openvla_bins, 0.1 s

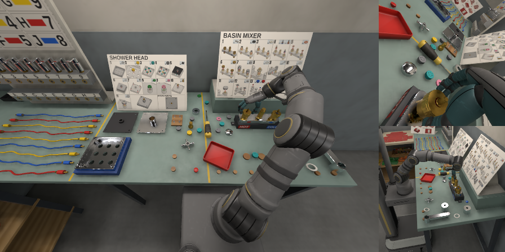R 289 -71 633, 0 64 77, -99 -9 8, 44, tips 13 11 104, 20 68 105, 5 68 106. Base. Head 0 50. Camera 1331, 0 -64 -77

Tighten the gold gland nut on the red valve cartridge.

128 128 128 128 128 128 127 128 130 128 128 126 128 128 126 128 128 128 128 128 128
